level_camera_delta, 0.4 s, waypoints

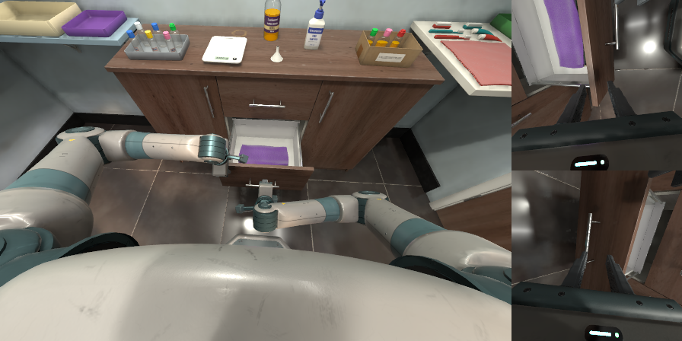R 40 692 312, 5 71 70, 5 -70 71, 42. L -119 627 387, 1 93 37, -2 37 -93, 48. Base. Head 4 60. Camera 1208, 0 87 50, 100 0 0

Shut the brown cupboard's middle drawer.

R491556509507499500500 L500500500 B500500500 E500499
